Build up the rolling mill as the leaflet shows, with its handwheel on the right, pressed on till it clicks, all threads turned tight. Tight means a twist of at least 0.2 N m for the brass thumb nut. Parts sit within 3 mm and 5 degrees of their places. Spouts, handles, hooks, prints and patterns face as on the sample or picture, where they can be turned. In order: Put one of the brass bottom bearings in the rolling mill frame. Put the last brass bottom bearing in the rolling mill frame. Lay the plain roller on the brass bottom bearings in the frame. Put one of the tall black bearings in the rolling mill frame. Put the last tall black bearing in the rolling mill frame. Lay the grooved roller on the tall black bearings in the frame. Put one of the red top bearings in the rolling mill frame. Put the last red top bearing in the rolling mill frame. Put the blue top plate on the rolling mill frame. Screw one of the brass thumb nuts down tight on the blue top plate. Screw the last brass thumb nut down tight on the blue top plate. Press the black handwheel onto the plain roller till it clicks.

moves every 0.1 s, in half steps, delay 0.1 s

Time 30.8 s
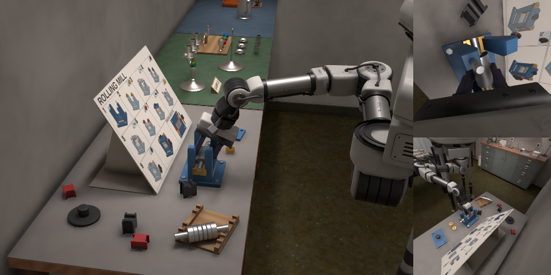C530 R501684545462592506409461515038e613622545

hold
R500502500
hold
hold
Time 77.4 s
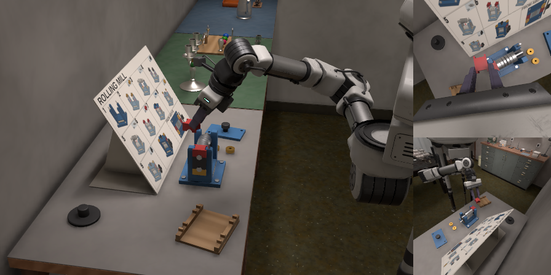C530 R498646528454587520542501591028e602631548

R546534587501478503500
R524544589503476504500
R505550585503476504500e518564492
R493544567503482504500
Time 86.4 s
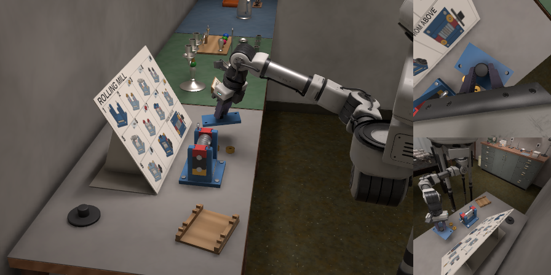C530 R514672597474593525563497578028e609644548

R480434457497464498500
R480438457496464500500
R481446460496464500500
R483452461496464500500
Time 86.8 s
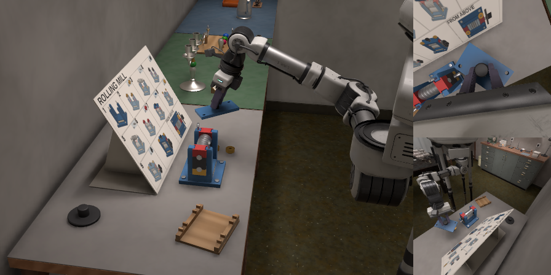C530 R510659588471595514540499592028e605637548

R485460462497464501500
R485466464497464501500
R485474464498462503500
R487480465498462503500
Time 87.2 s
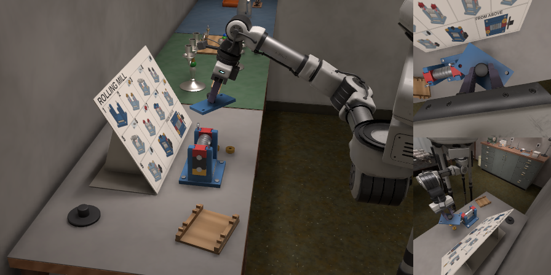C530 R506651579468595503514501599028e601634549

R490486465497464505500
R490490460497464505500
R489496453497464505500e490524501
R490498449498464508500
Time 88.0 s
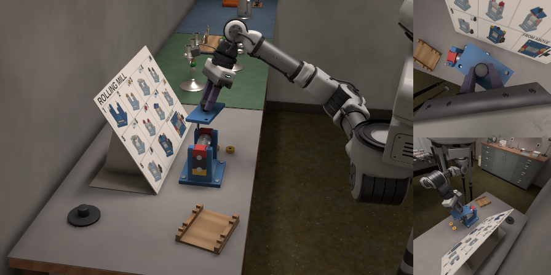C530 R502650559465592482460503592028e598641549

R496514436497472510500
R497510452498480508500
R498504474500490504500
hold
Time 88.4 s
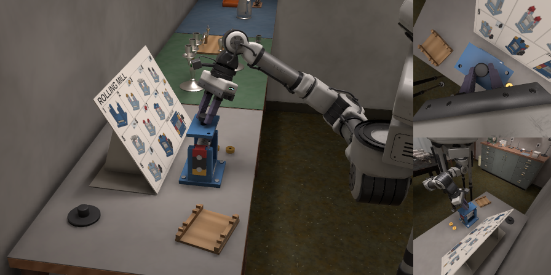C530 R501654546463589473441501581028e599648549

hold
hold
hold
R503502499
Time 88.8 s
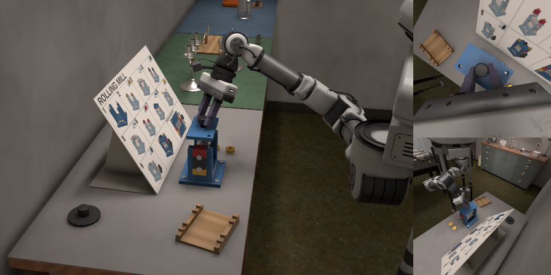C530 R501654545463589473440500580028e599648549

R503510499501500503500
R502518501
R500522500
R501522498
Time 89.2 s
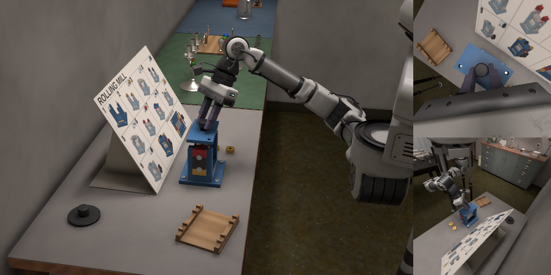C530 R501657545463589473441499580028e600650549

R501516498
R502508501
R502500501
hold
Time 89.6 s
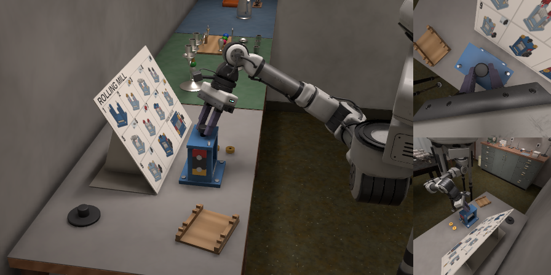C530 R501661545463589473440499580028e601653548

hold
R501498498500500500514
hold
R500498500
hold
R500502500
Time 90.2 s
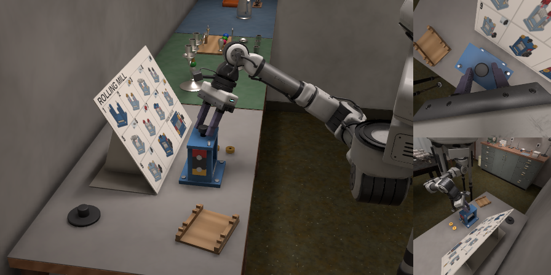C530 R501661545463589473440499580042e601653548

hold
hold
hold
R500482500501502498500
R503466504500504496503
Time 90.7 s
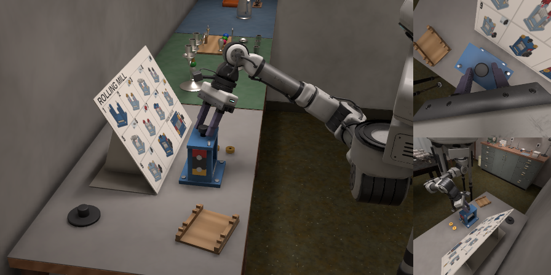C530 R501661545463589473441499580042e601653548

R515468522504508489500e500452504
R530484544506512481500e517432503
R546502566506514481500
R556518584507514483500e537444495
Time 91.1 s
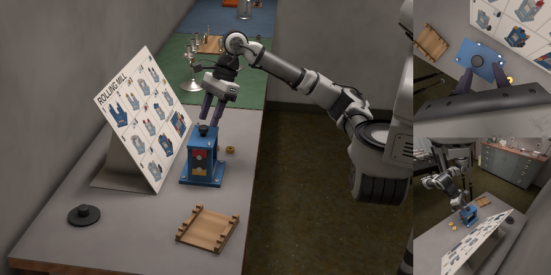C530 R505656551470593478446503584045e601643549

R559536588509516480500e535454494
R559550583512518475500
R547572567514520476500
R537590553514520476500
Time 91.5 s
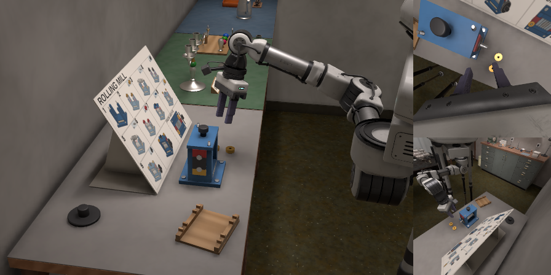C530 R517665569483598488458504591045e608635548

R525598537513518477500
R517596523512516482500
R510578510510512487500
R504556505507508492500
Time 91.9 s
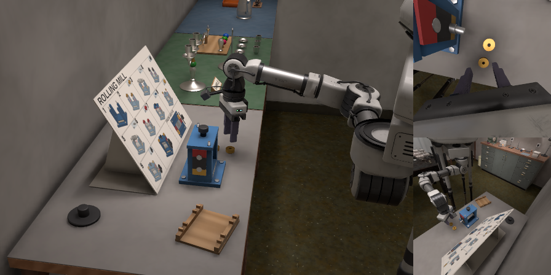C530 R522685576497600498470501595045e608639548

R502528501505504496500
R500510500
hold
hold
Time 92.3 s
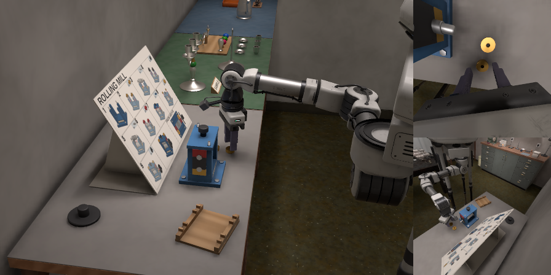C530 R523690577500600500473500596045e608641548

R500508500
R499518502
R499524502
R500522500
R501514498
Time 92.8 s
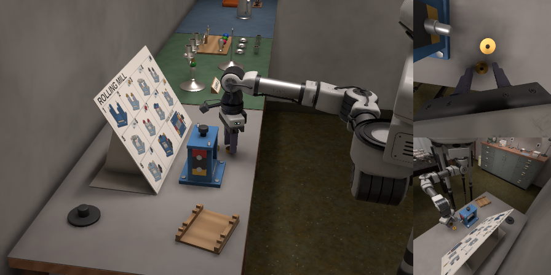C530 R522693577499600500473500596045e608642548

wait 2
R500500500500500500460
R500500500500500500460
R500500500500500500460
hold
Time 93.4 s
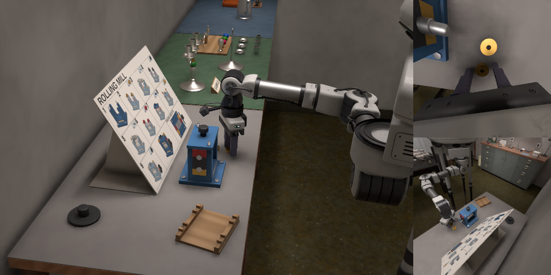C530 R522695577499600500473500596045e608643548

hold
R499498502500500500470
hold
R500500500
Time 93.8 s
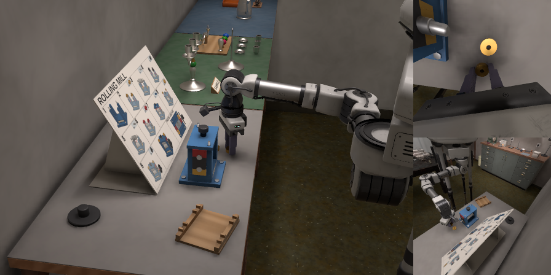C530 R522695577499600500473500596028e608643548

hold
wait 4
R500482500500498500500
R500460500500494500500
R500434500500488500500
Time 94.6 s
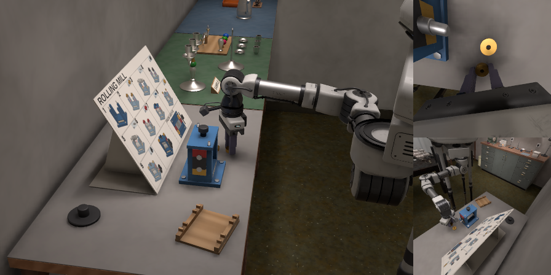C530 R522694577499600500472500596028e608643548

R498416499500484500500
R493406496500480500500
R485406490500478500500e481434497
R469412478500476500500e471434495
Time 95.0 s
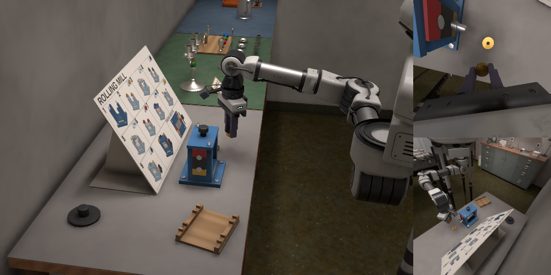C530 R522680577499600500464499593028e607634548

R452422467500476500500e458432493
R437438456500478500500e448436491
R430452452500480500500e440454492
R425466449500482500500
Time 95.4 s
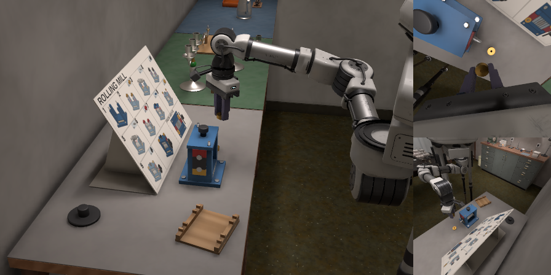C530 R513661570500600500446499584028e598620547

R429476451500482500500
R447494464500482500500
R470510479500482500500
R489512491
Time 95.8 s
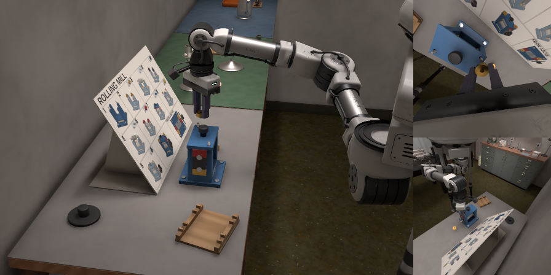C530 R499656560500600500435500576028e586616545

hold
hold
R500508500
R500516500
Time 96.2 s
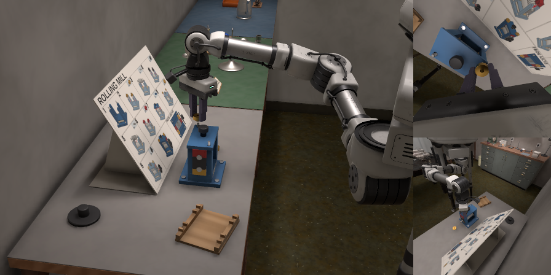C530 R497658559500600500432500573028e585617545

R500516500
R500512500
R500512500
R500512500
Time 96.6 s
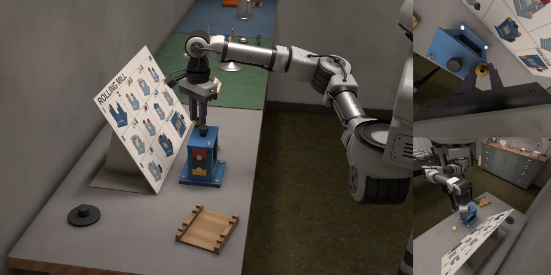C530 R497661559500600500432500573028e585618546

hold
R498504499
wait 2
R498504499500544500500
R498504499500590500500
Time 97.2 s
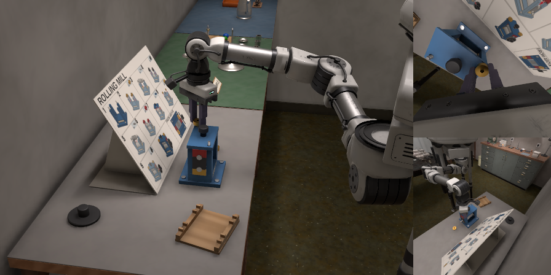C530 R497662559500600500432500573027e585619546

R498504499500612500500
R498504499501614503500
R498504499501614503500
R498504499500612500500
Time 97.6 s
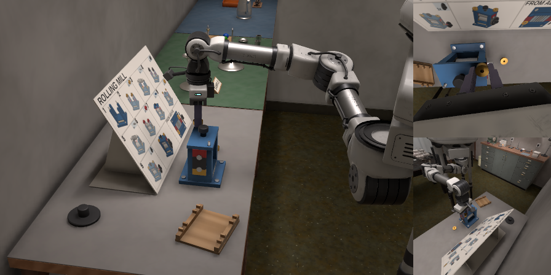C530 R497662559500600500498500600027e586616545

R498504499500612500500
R498504499500614500500
R498504499500614500500
R498504499500614500500
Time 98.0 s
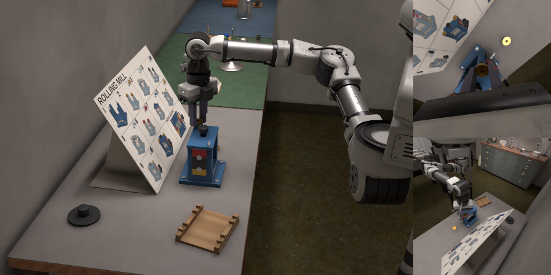C530 R497662559500600500579500561027e586611544

R498504499499614502500e502498501
R498504499501614503500
R498504499500612500500e498498499
R498504499500612500500e499510502
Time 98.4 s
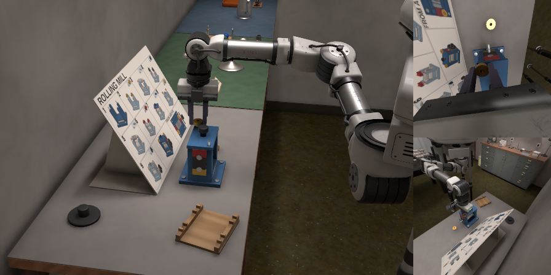C530 R497662559500600501599500483027e586609543

R498504499499614502500
R498504499499614502500
R498504499501612503500
R498504499502606501510
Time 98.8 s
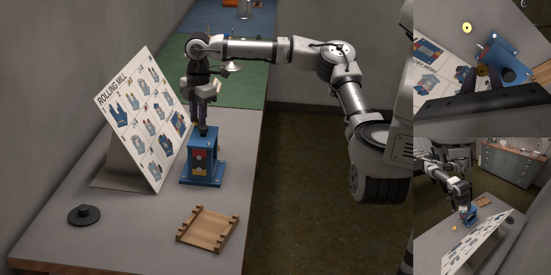C530 R497662559500600500555500416027e586608542

R498504499500574500508
R498504499500536500500e500498500
R498502499502512501500
hold
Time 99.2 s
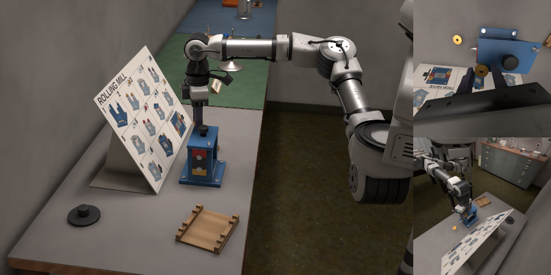C530 R497663558500600500513500401037e585604541

hold
hold
hold
hold
R500500500498454499500
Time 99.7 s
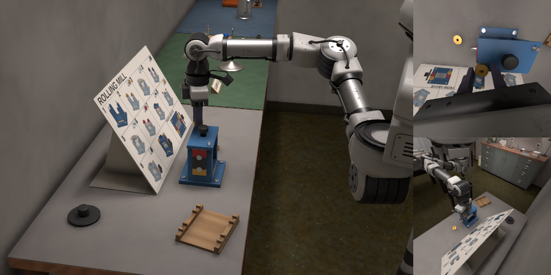C530 R497662559500600501512501401035e586604541

R500500500498408499500
R499502502500388500500
R501502503500388500500
R500500500500386500500
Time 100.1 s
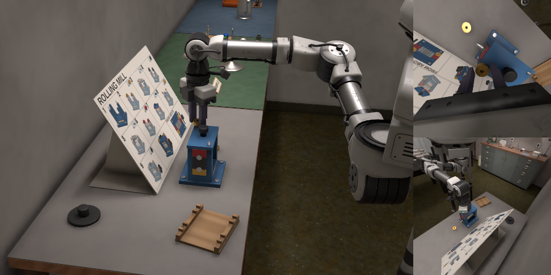C530 R497662559499600500569501428035e586608543

R500500500501386498500
R501500498501386498500
R500500500500388500500e497530510
R500500500500388500500
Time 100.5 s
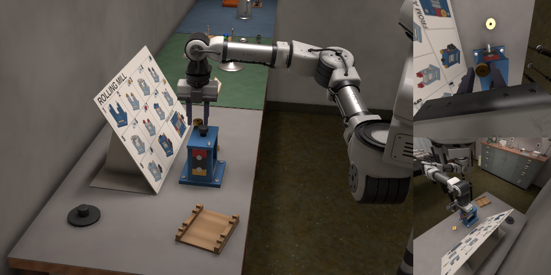C530 R497662559500600500600500503035e586612544

R500502500500386500500
R500500500501386498500
R500500500501388498500
R500500500500388500500
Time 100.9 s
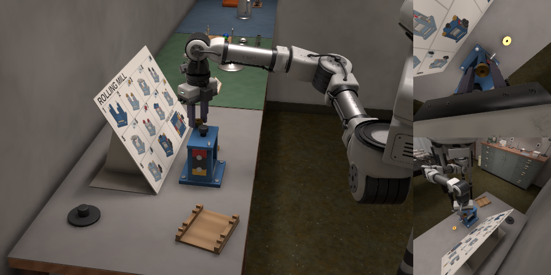C530 R497662559500600501565500576035e586617546

R500502500498386499500
R500500500498386499500
R500500500500386500500
R500500500500386500500e500500500
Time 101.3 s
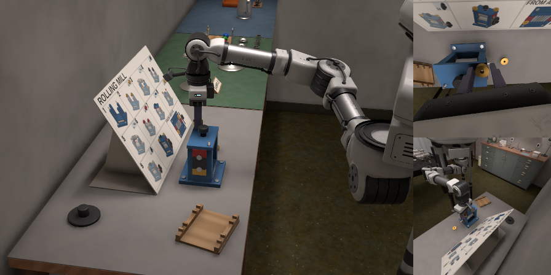C530 R497662559500600500488500599035e585621547

R500500500500386500500e501490498
R500498500500388500500
R500500500500388500500
R500502500501386498500
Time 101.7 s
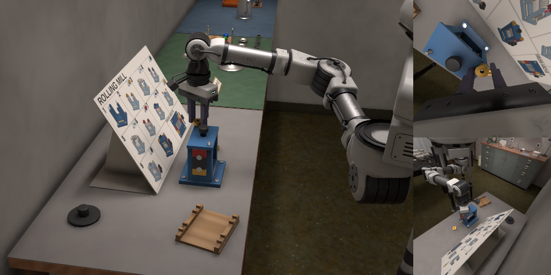C530 R497662559499600500418499558035e585620547

R500500500501386498500e499490497
R500498500500386500500
R500498500498386499500
R500502500498388499500
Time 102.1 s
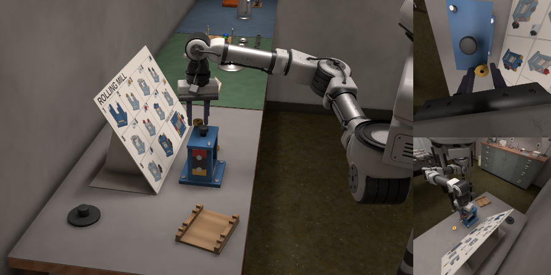C530 R497662559499600500402500478035e585621547

R498500499500388500500
R501500498500386500500
R500500500501392498465
R500500500500420500500
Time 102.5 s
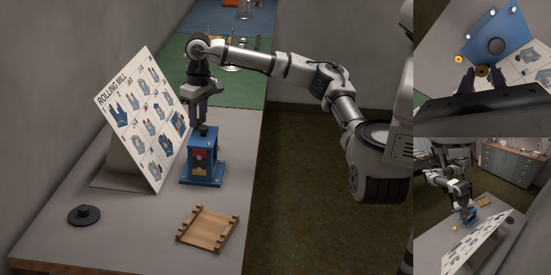C530 R497662559500600500450500413035e585623547

R500500500500462500500
R502500501500526500500
R500500500500582500500
R500500500500608500500
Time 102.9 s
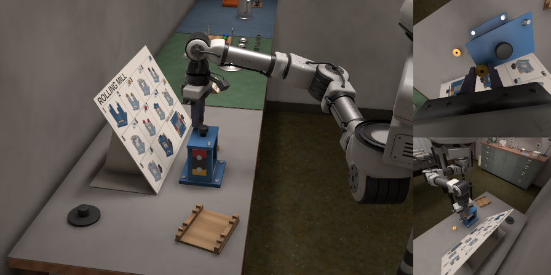C530 R497662559499600500458500409027e584624547

R500500500500614500500
R500500500500614500500
R498500499500614500500
R498500499500612500500
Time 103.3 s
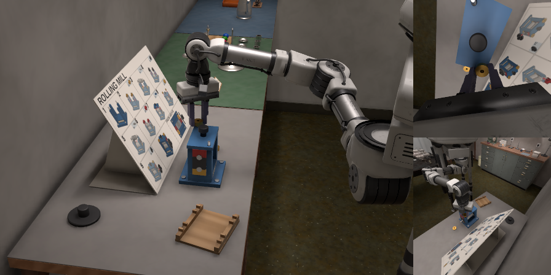C530 R497662559500600500404500470027e585622547

R498500499502612501500
R498500499502614501500
R498500499502614501500
R498500499501614503500e504472493
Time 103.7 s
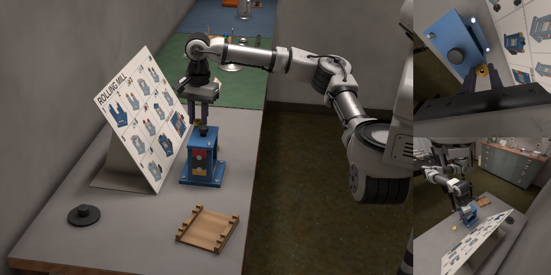C530 R497662559500600500414500551027e585618546

R498500499501612503500
R498500499502612501500
R498500499502614501500
R498500499501614503500
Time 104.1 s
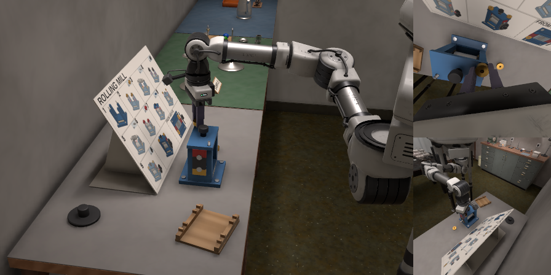C530 R497662559500600500480500598027e586613545

R498498499501614503500
R497498501502612501500
R497500501502612501500e500502500
R497498501502614501500
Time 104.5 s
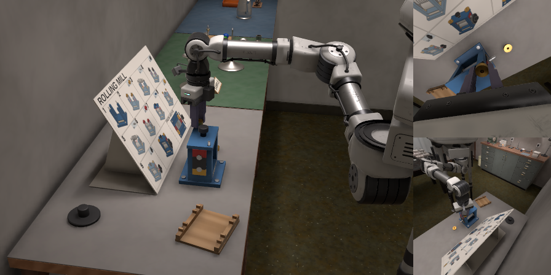C530 R497663559500600500559500581027e586609543

R497498501502614501500e501496498
R497500501502614501500e501504503
R497498501502614501500
R497500501502614501500e500502500
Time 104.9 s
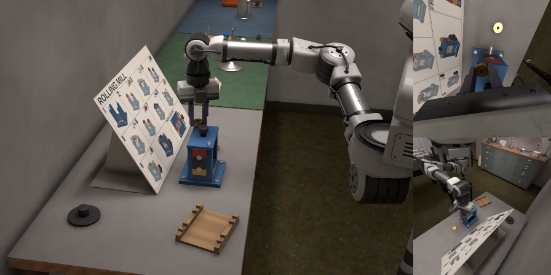C530 R497663559500600500598500521027e586609543

R497500501502612501500e502506501
R497498501502612501500
R497498501501614503500
R498498499501614503500
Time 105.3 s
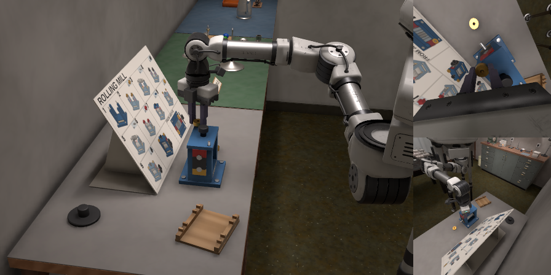C530 R497663559500600500575500434027e586609543

R498498499502608501510
R498498499502582501508
R498498499502550501500
R498498499502522501500
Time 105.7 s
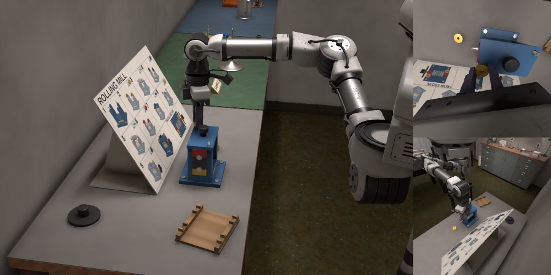C530 R497663559500600500516500401030e585604541

hold
hold
R501500503500500500500
hold
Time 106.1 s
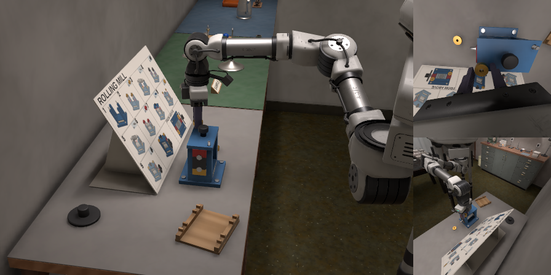C530 R497662559500600501510501401035e585603540

hold
hold
R500500500500454500500
R500500500500408500500
R500502500498388499500e504534514
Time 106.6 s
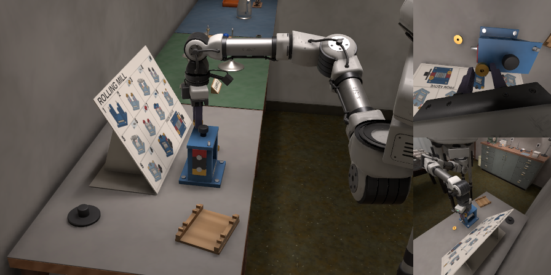C530 R497662559500600501522501403035e585604541

R502500501498388499500
R500500500500386500500
R500500500500386500500
R501500498501386498500
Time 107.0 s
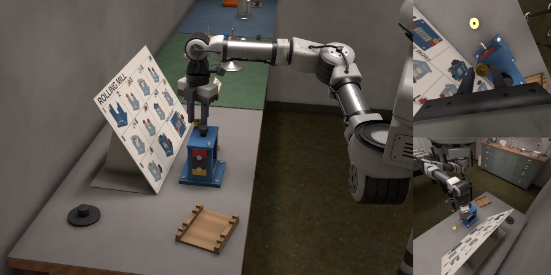C530 R497662559499600500587501450035e586610543

R500500500501388498500
R500500500500388500500
R500502500500386500500
R500502500500386500500
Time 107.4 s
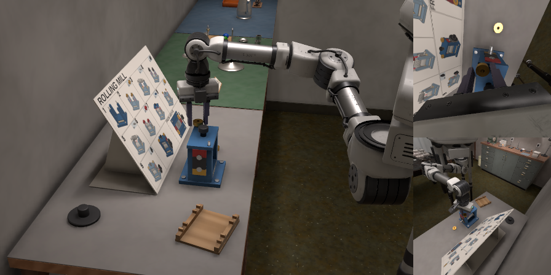C530 R497662559500600500595500531035e586614545

R500500500500386500500
R500500500500388500500
R500500500501388498500
R500500500501386498500e493520505
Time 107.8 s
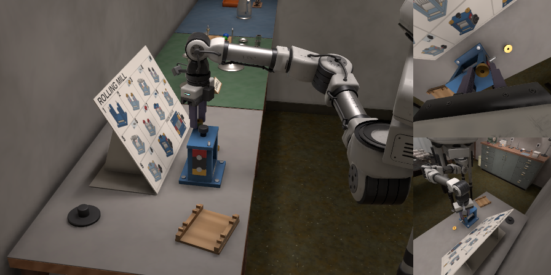C530 R497662559499600500541500591035e586618546

R500500500498386499500
R500500500498386499500
R500500500500386500500e501492498
R500498500500386500500
